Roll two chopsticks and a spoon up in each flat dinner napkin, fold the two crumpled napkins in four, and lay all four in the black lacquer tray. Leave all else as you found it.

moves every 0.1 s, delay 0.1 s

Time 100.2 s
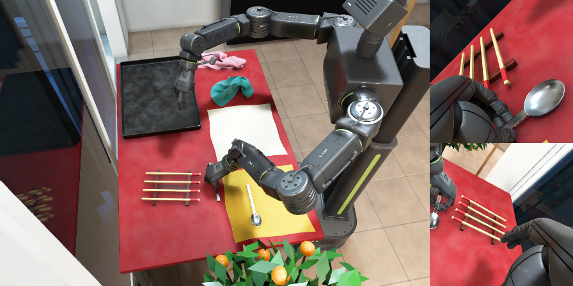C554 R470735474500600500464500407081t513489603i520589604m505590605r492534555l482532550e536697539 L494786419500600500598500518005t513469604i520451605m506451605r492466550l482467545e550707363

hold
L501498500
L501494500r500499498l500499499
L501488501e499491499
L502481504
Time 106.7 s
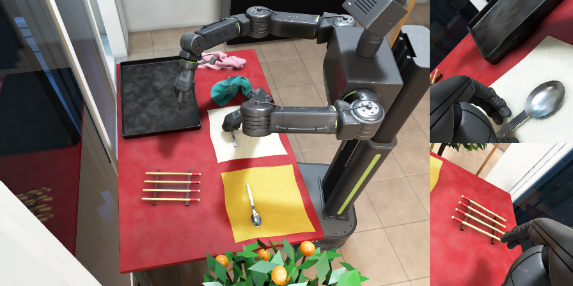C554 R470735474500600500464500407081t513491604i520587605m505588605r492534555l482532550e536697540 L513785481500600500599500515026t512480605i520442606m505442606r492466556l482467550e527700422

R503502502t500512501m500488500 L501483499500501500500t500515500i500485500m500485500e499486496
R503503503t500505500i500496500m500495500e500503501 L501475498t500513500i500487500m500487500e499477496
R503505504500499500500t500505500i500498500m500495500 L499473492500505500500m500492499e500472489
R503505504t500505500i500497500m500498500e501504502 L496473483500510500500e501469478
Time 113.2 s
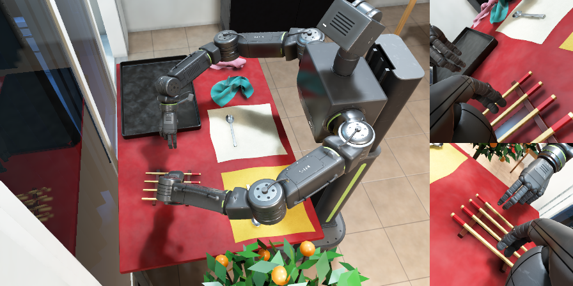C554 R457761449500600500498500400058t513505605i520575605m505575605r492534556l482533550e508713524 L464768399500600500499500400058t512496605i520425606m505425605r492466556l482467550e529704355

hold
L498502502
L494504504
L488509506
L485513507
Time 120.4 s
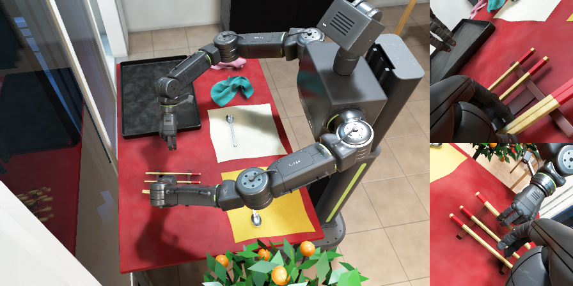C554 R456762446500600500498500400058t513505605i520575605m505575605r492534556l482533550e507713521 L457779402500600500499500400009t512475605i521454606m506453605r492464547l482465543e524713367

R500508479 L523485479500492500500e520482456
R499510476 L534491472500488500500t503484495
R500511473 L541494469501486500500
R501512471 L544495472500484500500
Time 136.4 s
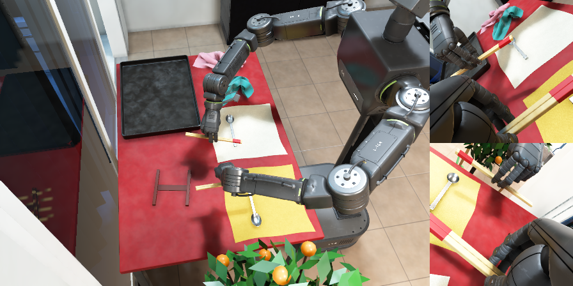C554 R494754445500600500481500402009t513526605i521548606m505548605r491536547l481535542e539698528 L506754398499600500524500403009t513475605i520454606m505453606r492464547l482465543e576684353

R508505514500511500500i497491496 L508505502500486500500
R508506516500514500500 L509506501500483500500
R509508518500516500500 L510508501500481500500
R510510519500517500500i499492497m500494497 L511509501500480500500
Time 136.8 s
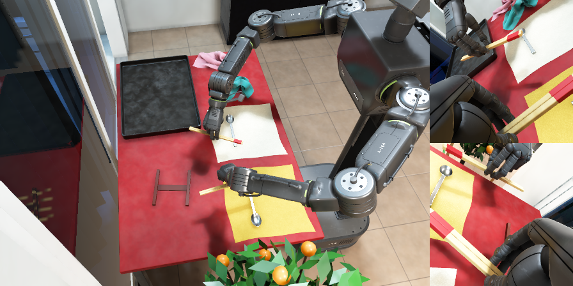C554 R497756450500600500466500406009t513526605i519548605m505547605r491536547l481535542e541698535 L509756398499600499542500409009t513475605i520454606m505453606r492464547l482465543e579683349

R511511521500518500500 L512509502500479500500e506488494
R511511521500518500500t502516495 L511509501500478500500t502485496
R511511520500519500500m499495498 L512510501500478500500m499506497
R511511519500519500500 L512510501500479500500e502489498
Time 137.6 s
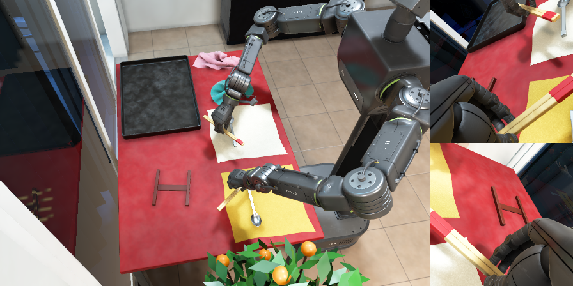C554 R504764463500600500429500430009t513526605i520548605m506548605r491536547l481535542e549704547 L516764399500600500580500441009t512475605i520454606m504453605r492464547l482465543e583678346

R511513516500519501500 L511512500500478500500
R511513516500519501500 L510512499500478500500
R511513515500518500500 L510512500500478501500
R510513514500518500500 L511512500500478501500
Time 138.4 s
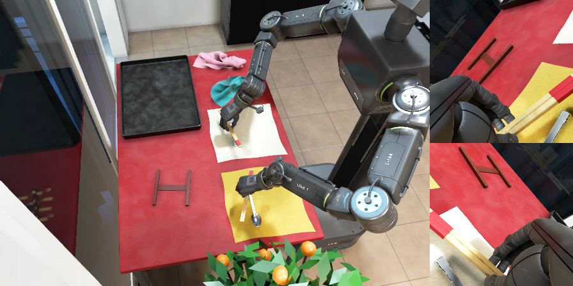C554 R510774472500600500406500465009t513526605i520548605m506548605r491536547l481535542e556712551 L523773398500600500599500487009t512475605i520454606m504453605r492464547l482465543e591695344

R507510509500512500500 L508511500500485500500e499511504
R506509507500511500500 L508510500500486500500e498509504
R506508506500509500500 L507509500500488500500
R505507505501508500500 L506508499500490500500
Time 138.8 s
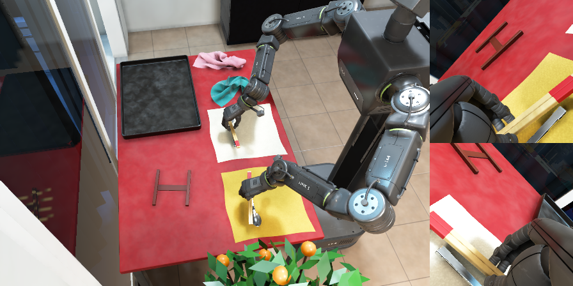C554 R512777475500600499402500478009t513526605i520548605m506548605r491536547l481535542e558715551 L526776398500600500600500504009t512475605i520454606m504453605r492464547l482465543e591698345

R505505504501507500500 L505507500499491500500
R504505504500506500500 L505506500499493500500t501485495
R503504503500504500500 L504504500500494500500t501485495
R502503502500503500500 L503503500500496500500t501485496
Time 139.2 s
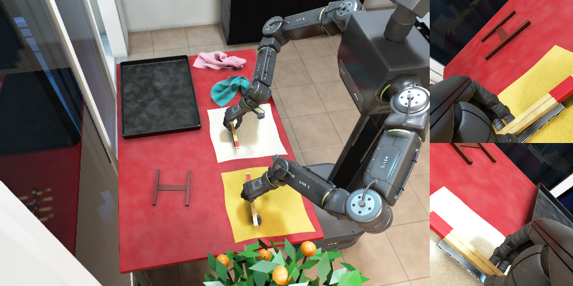C554 R513779476500600500401500485009t513526605i520548605m506548605r491536547l481535542e559717551 L527779398500600500599500514009t512475604i520454606m504453605r492464547l482465543e591701346

R502501501 Lt502485496m500506497
hold
L501499500
hold
hold
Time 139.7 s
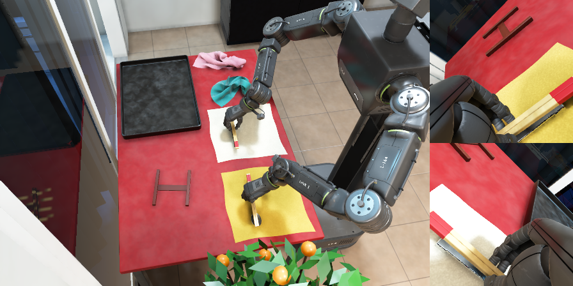C554 R513779476500600500401500487009t513526605i520548605m506548605r491536547l481535542e559717551 L527779398500600500599500515009t512475605i520454606m505453605r492464547l482465543e591701347

hold
Rt501516494
R500500501 L500500501
R500500502m499494497
Rt502516495
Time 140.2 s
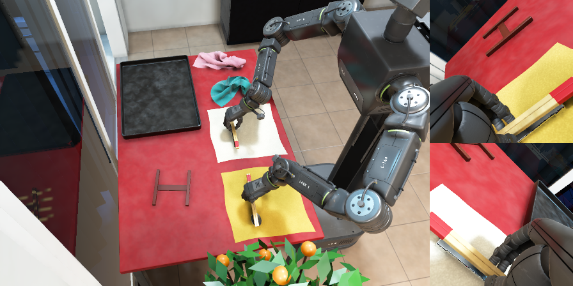C554 R513780477500600500401500487009t513526605i520548605m506548605r491536547l481535542e559717551 L527780398500600500599500515009t512475605i520454606m505453605r492464547l482465543e591701347

hold
Lt503485496
hold
hold
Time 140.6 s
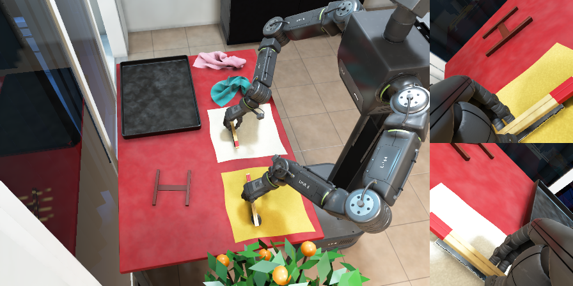C554 R513780477500600500401500487009t513526605i520548605m506548605r491536547l481535542e559717551 L527780398500600500599500515009t512475605i520454606m505453605r492464547l482465543e591701347

Li498509496
R501499500
Rt503516495
Li498508497
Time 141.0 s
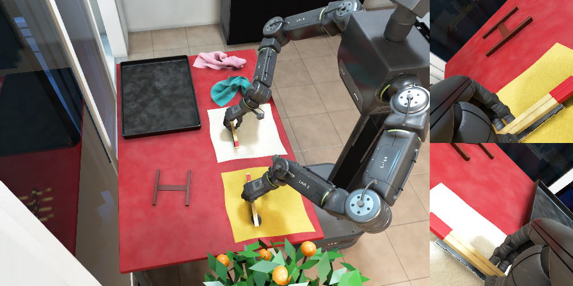C554 R513780477500600500401500487009t513526605i520548605m506548605r491536547l481535542e559717551 L527780398500600500599500515009t512475605i521454606m505453605r492464547l482465543e591701347

hold
Rt502516495
Rm499494497
hold
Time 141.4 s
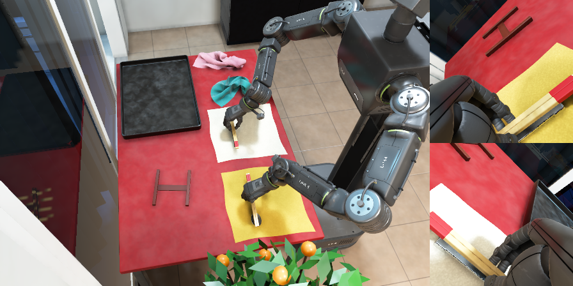C554 R513780477500600500401500487009t513526605i520548605m506548605r491536547l481535542e559717551 L527780398500600500599500515009t512475605i521454606m505453605r492464547l482465543e591701347

Ri498493497
hold
hold
hold
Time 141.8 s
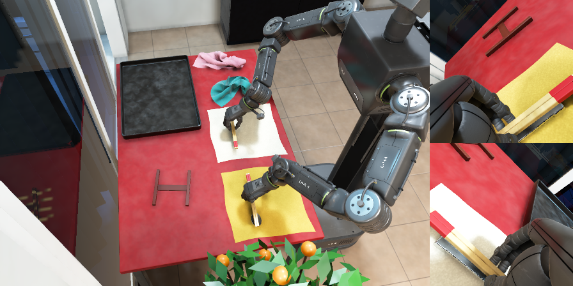C554 R513780477500600500401500487009t513526605i519548605m506548605r491536547l481535542e559717551 L527780398500600500599500515009t512475605i521454606m505453605r492464547l482465543e591701347

Lt502485495
hold
hold
hold
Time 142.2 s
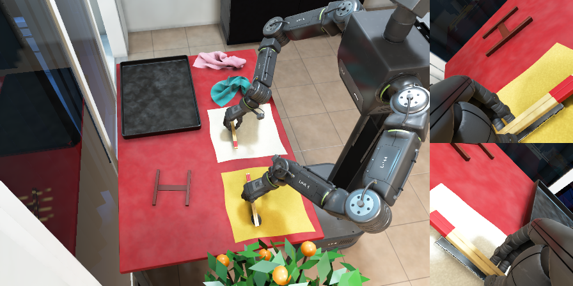C554 R513780477500600500401500487009t513526605i519548605m506548605r491536547l481535542e559717551 L527780398500600500599500515009t512475605i521454606m505453605r492464547l482465543e591701347

hold
Li497509497
Rt501516495
hold
hold
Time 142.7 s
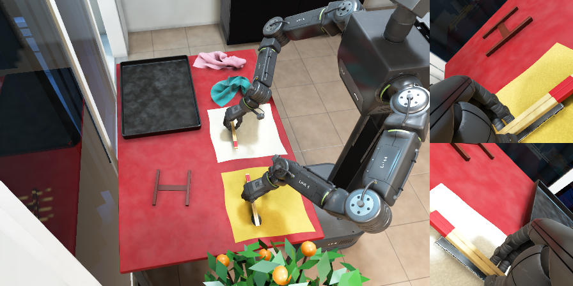C554 R513780477500600500401500487009t513527605i519548605m506548605r491536547l481535542e559717551 L527780398500600500599500515009t512475605i520454606m505453605r492464547l482465543e591701347

hold
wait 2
Ri499492498m499493497
hold
Rt501515495
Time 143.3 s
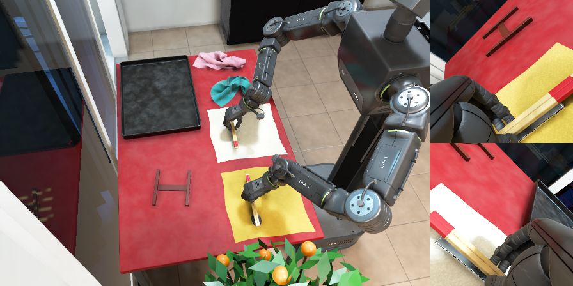C554 R513780477500600500401500487009t513527605i520549606m505548605r491536547l481535542e559717551 L527780398500600500599500515009t512475605i520454606m505453605r492464547l482465543e591701347

hold
Lt501485496
hold
hold
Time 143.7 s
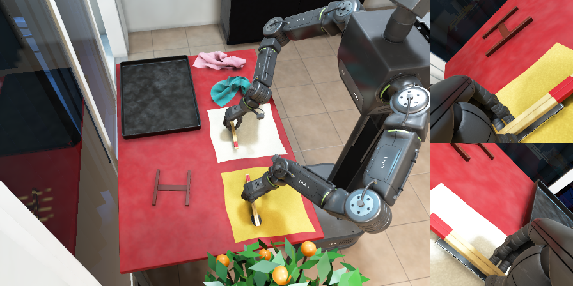C554 R513780477500600500401500487009t513527605i520548606m505548605r491536547l481535542e559717551 L527780398500600500599500515009t512475605i520454606m505453605r492464547l482465543e591701347

hold
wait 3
Lt502485495
hold
Ri498491497
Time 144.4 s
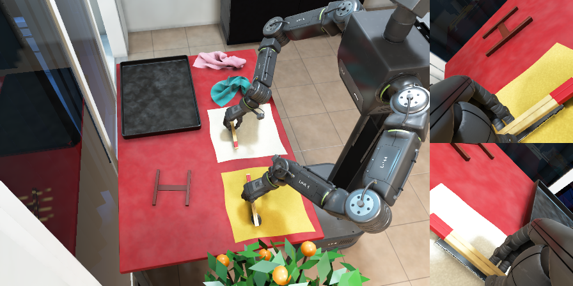C554 R513780477500600500401500487009t513527605i520548606m505548605r491536547l481535542e559717551 L527780398500600500599500515009t511475605i520454606m505453605r492464547l482465543e591701347

hold
hold
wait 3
Lt503485496
hold
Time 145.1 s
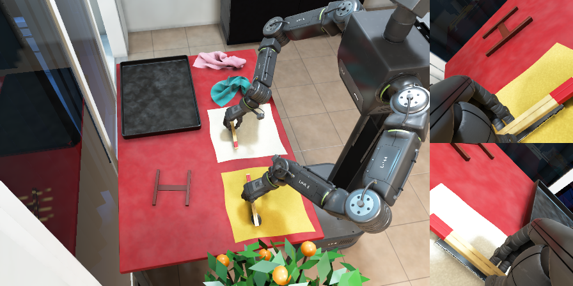C554 R513780477500600500401500487009t513527605i519548606m505548605r491536547l481535542e559717551 L527780398500600500599500515009t511475605i520454606m505453605r492464547l482465543e591701347

hold
Lt502485496
hold
hold
hold
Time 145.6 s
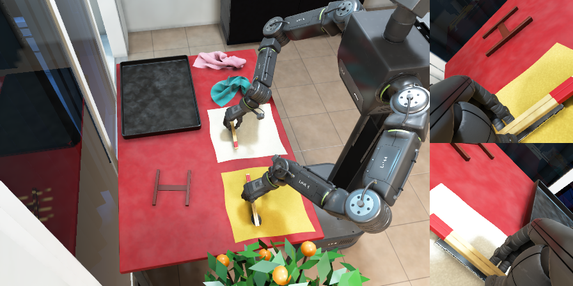C554 R513780477500600500401500487009t513527605i519548606m505548605r491536547l481535542e559717551 L527780398500600500599500515009t512475605i520454606m505453605r492464547l482465543e591701347

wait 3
R501502500 L501502500500499500500
R500505500500499501500 L501504500500498500500
R500507500500498501500 L501507500500497500500
R500507500 L501507499500497500500
R500506500500498500500 L501507499500497500500
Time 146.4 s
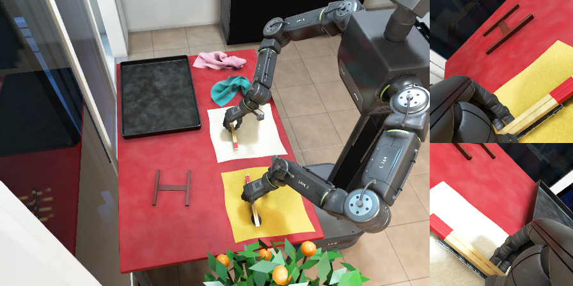C554 R513782477500600500401500485009t513527605i519548606m505548605r491536547l481535542e560718550 L527782398500600500598500518009t512475605i520454606m505453605r492464547l482465543e591703348

R500505499 L501505500
R500503500
hold
Ri499491496
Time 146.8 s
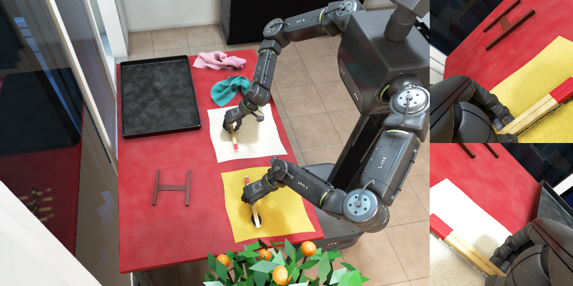C554 R513783476500600500401500484009t513527605i519548606m505548605r491536547l481535542e560719550 L527783397500600500598500520009t512475605i520454606m505453605r492464547l482465543e591704348

hold
hold
hold
Ri498492497
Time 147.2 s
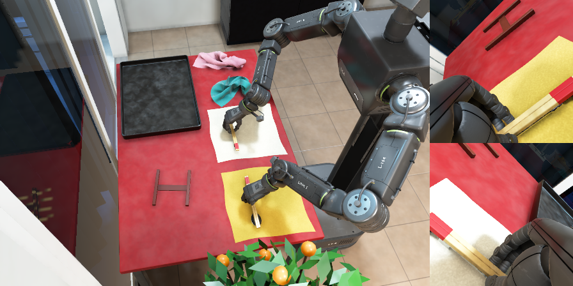C554 R513783477500600500401500484009t512526605i520548605m505548605r491536547l481535542e560719550 L527783397500600500598500520009t512475605i520454606m505453605r492464547l482465543e591704348

Rt501510497i499495498m500496498 Lt501490497i499506498m500504498
Rt500502500i500499500m500499500 Lt500498500i500501500m500501500
Rt500499500i500501500m500501500 Lt500501500i500499500m500499500
Rt500499500i500501500m500501500 Lt500501500i500499500m500499500
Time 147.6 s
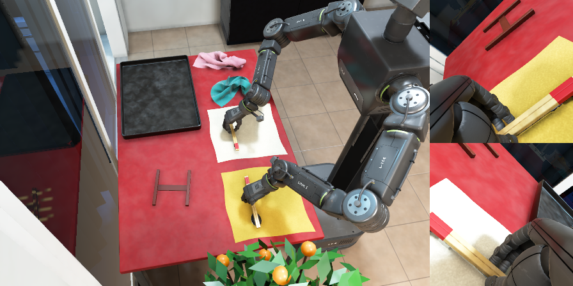C554 R513783477500600500401500484012t512525605i520549606m505549606r491536547l481535542e560719550 L527783397500600500598500520012t512477605i520453607m505452606r492464547l482465543e591704348

Rt500499500i500502500m500502500 Lt500501500i499498500m500498500
Rt500498500i500503500m500503500 Lt500502500i500497500m500497500
Rt500494500i500508500m500508500r500500501l500500501 Lt501506499i499491499m500493499r500500501l500500501
Rt501490500i500512500m500512500r500498505l501498503 Lt501510499i500485499m500488499r500503503l500502504
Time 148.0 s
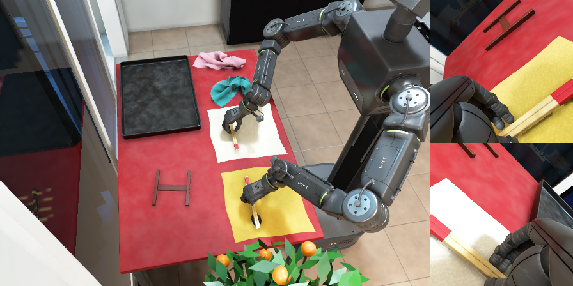C554 R513783477500600500401500484019t512522605i520553606m505553606r491536547l481535543e560719550 L527783397500600500598500520018t512479605i519449606m505448605r492464547l482465543e591704348

Rt501494500r500499504l500499503 Lt501507499i500488499m500489500r500502505l500501503
Rr500499506l501498505 L500500500t500502500r500501503l501502504
Rl500499503 Lt500499500r500500502l501501503
Rr500499504l500500502 Lr500500502
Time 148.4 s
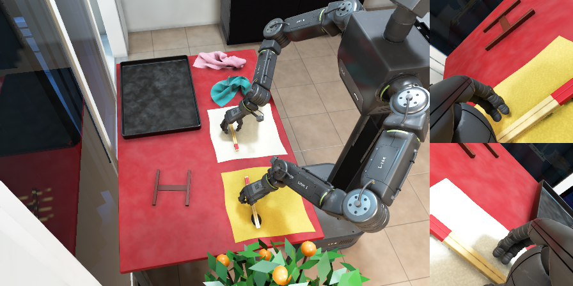C554 R513783477500600500401500484034t513516605i520563606m505563606r491534553l482533548e560719550 L527783397500600500598500520035t512485604i519437605m505437605r492466551l482467548e591704348

Rr500500502l500500501
Rl501500501 Lr500500502l500500501
Rl501499502 Ll500500501
Rl500500501 Lr500500502
Rl500500501
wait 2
R501496500t500499500i500501500m500501500 L501494500t500501500i500499500m500499500
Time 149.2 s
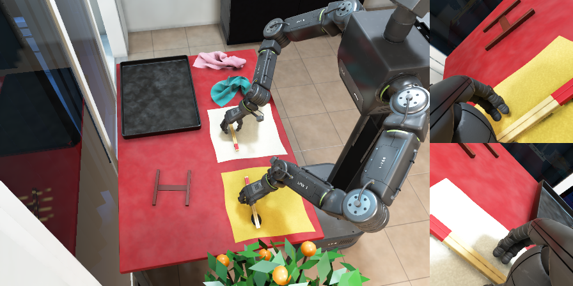C554 R513783477500600500401500484034t513516605i520563606m505563606r491534555l482533550e560719550 L527783397500600500598500520035t512484604i519437605m505437605r492466555l482467550e591704348

R501492500 L501488501
R501487500 L500480503
R500484501 L497476508
R497483506 L491478519500501500500e485494507
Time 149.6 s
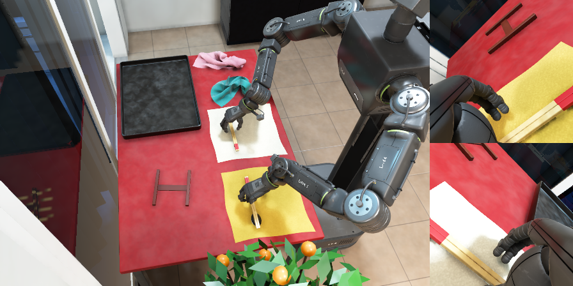C554 R513780476500600500401500484036t513515605i520564606m505564606r491534555l482533550e559717551 L527778398500600500598500520036t512485604i519436605m505436605r492466555l482467550e591702347

R493485512 L484483531500502500500e475499516
R488489520 L478488542500503500500e467503525
R485493526 L475492547e465508531
R482495529 L475493549500502501500e465509535
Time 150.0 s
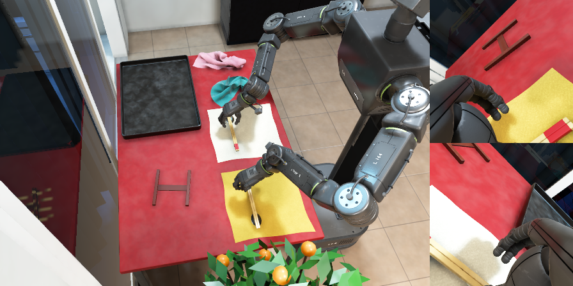C554 R509776482500600500401500484036t513515605i520564606m505564606r491534555l482533550e560713555 L520773410500600500598500517036t512485604i519436605m505436605r492466555l482467550e581702354

R482496529 L476495550500502501500e466509538
R482497528 L478497550e468508540
R482498526500501500500 L479500550
R482500523 L481503549
